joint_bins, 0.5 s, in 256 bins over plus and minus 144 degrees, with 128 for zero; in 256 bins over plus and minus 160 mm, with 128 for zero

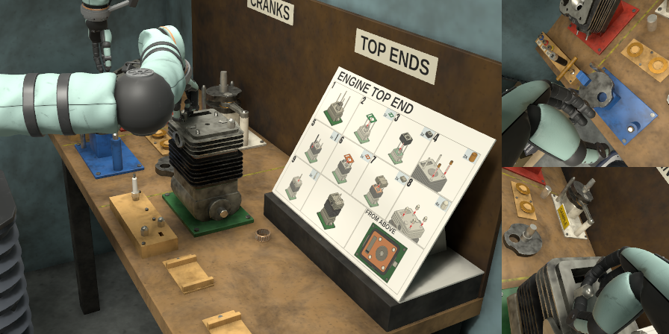R joints 88 48 -71 100 88 -71 60, 544 -36 991, -1 -1 -100, 81 59 -1, 3, tips 15 27 89, 17 50 91, 5 37 56. L joints 119 74 -104 112 -107 104 -67, 455 230 1047, -1 -42 -91, 0 -91 42, 32, tips 13 -16 105, 20 -61 105, 5 -62 105. Torso joints 238. Base. Camera 96 -1165 1477, 42 79 -44, 89 -46 2

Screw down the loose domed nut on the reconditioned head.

142 116 114 122 141 95 199 0 128 128 128 128 127 127 128 128 127 128 128 128 128 128 128 128 103 128 128 128 128 128 128 128 128 128 128 128 128 128
